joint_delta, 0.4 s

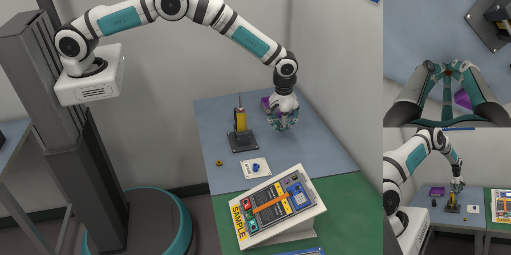R joints 12 69 62 0 49 -90, 721 -144 60, -1 0 -100, 22 97 0, 14, tips 0 -13 146, 15 -4 147, 10 13 146, -8 12 147, -13 -3 146. Torso joints 791. Camera 382 -1022 776, 1 80 -60, 98 -11 -14

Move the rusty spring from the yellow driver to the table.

R500543471498484521486t500513493i480504488m488485488r513485488l516505490
